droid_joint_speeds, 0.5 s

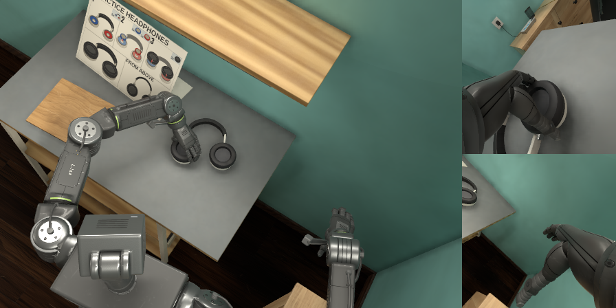R joints 36 114 -15 117 105 -65 20, 402 -415 1188, 0 0 -100, 100 0 0, 81, tips 13 -26 94, 18 102 96, 3 103 97, -11 103 94, -24 100 76. L joints 83 25 -99 58 129 -73 -91, 559 94 900, 0 0 -100, 42 91 0, 81, tips 14 15 102, 18 -93 102, 3 -93 104, -11 -91 102, -24 -88 86. Torso joints 728. Base. Camera -41 -186 2341, 42 8 -91, 41 -90 11

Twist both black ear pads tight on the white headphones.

[0.01, -0.02, -0.02, 0.02, -0.01, 0.02, -0.01, 0.00, 0.000, 0.013, 0.008, 0.000, -0.008, 0.005, 0.000, -0.005, 0.001, 0.000, 0.000, 0.000, 0.000, 0.000, 0.000, 0.04, 0.23, -0.05, 0.41, -0.10, 0.48, 0.63, 0.00, -0.002, 0.019, -0.013, 0.000, -0.020, -0.012, 0.000, -0.020, -0.014, 0.001, -0.018, -0.011, 0.001, -0.016, -0.013, 0.000, 0.000, 0.000, 0.000]
